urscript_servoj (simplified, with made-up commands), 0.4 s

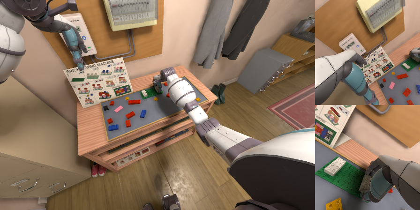R joints 46 19 -14 77 21 -65 5, 845 -273 811, 1 1 -100, 100 8 1, 57, tips 21 18 153, 34 96 155, 10 96 154. L joints 87 39 -49 115 52 -105 55, 686 129 1251, 0 0 -100, -100 0 0, 119, tips 22 14 152, 30 -130 154, 6 -130 154. Torso joints 528. Camera 147 -25 1497, 59 -21 -78, -33 -94 0
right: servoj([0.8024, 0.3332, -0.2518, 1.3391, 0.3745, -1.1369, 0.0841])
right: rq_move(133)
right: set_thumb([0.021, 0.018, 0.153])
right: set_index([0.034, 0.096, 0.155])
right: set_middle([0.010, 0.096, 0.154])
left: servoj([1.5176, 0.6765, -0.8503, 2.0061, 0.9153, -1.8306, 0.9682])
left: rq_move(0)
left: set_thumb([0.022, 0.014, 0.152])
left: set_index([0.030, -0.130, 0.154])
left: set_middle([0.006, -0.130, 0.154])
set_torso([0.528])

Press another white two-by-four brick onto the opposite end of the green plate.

right: servoj([0.8017, 0.3241, -0.2559, 1.2873, 0.3759, -1.0941, 0.0702])
right: rq_move(165)
right: set_thumb([0.024, 0.057, 0.144])
right: set_index([0.032, 0.078, 0.152])
right: set_middle([0.009, 0.078, 0.150])
left: servoj([1.5115, 0.6774, -0.8529, 2.0048, 0.9136, -1.8269, 0.9679])
set_torso([0.526])
